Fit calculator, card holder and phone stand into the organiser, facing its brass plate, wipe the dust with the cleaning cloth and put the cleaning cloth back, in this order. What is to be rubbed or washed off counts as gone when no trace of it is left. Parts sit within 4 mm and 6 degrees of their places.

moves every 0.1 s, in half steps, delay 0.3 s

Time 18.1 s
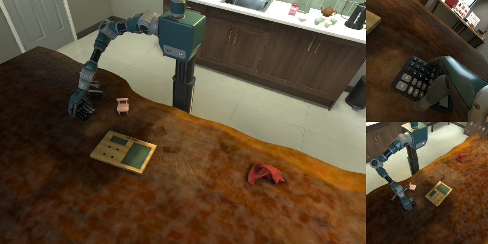C545 R363753512503600490448493415096t515486621i521610622m505610624r488610620l473602603e395665604

R580496445498460499500
R580496445499462502500
R580496445499462502500
R579496443500460500500
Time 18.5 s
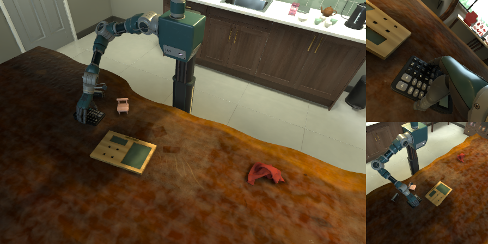C545 R378753500505600491474493404096t516486621i521610622m505610624r488610620l472601604e392667597

R577496444500460500500
R578496445500460500500
R580496445498462499500
R579496443497462501500
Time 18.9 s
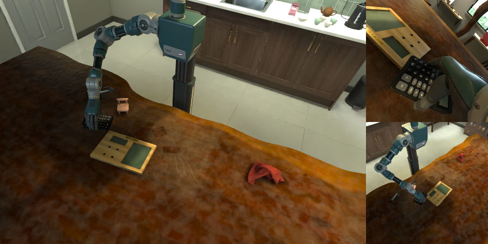C545 R392753490506600493498493400096t516486621i521610622m505610624r488610620l472601604e391671591

R578498445499460502500
R578496445499460502500t497508501l501500500
R578496445500460500500
R578496445500462500500
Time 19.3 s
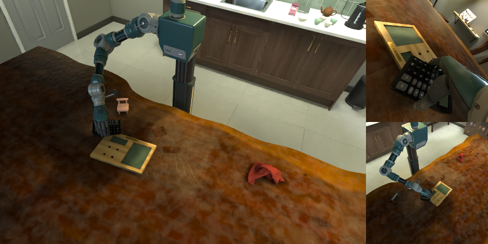C545 R409753477508600494528492404096t516486621i521610622m504610624r488610620l472601604e393680577

R577496444499462502500l499501499
R576498446499462502500
R573498447499460502500
R570500450500460500500
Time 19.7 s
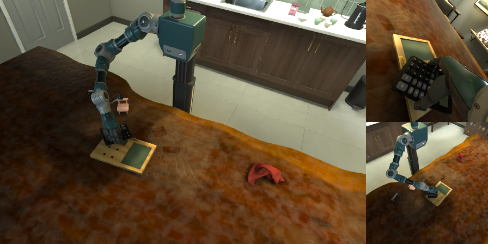C545 R425753466509600497553493416096t515486621i521610622m505610623r488610620l473601604e397687562

R566500452500462500500
R562504457499462502500
R556506461499462502500
R548508464499462502500
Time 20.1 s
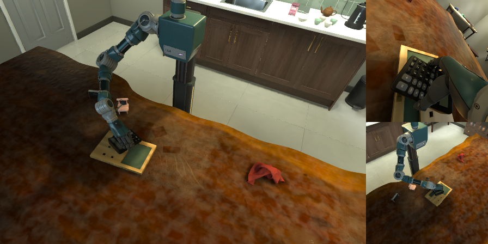C545 R439753455509600499575493434096t515486621i521610622m504610623r488610620l473600605e404690545

R539508469499464502500
R534508478499470502500
R523506486500480500500
R515502491500488500500
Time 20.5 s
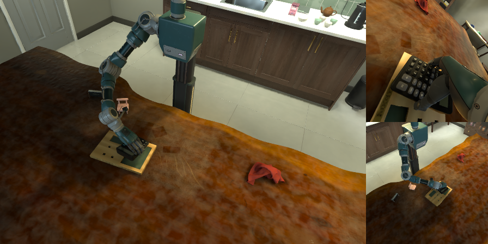C545 R450755447508600501590493456096t515486621i521610622m504610623r488610620l473600605e412691531

hold
hold
Ri499489503r500495502
hold
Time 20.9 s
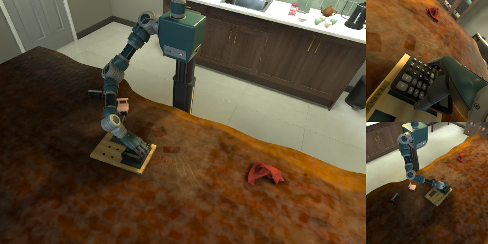C545 R454756444508600502595493469096t515486621i521610622m505610623r488610620l473600605e415691525

hold
hold
R502500501
hold
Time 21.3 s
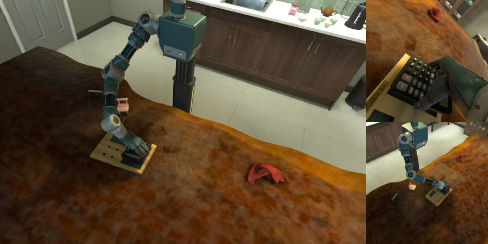C545 R454756444508600502595493469096t515486621i521610622m504609623r488609621l473600605e415691525

R502500501
hold
hold
R502500501
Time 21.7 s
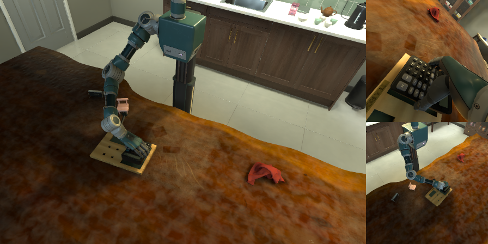C545 R454757444508600502595493468096t515486621i521610622m504609623r488609621l473600605e416691525

R500504500
R498508499502500501500
R499510497502502501500
R499510497
R499508497
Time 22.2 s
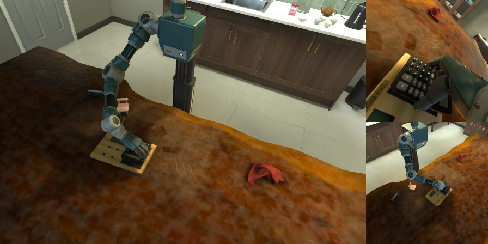C545 R454758444508600502595493468096t515486621i521610622m504609623r488609621l473600605e416691525

R499508497502500501500
R499508497
R501508498
R500508500499502502500
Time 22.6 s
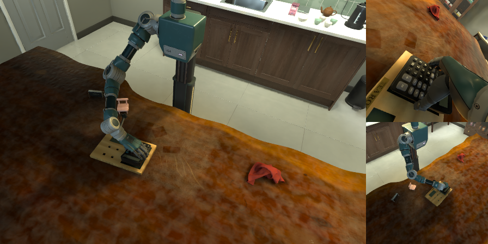C545 R453760444508600503594493468096t515486621i521610622m504609623r488609621l473600605e417691524

R502510501
R502510501t497507502i500489504m500495501r500494502
R502510501500500500500
R502510501
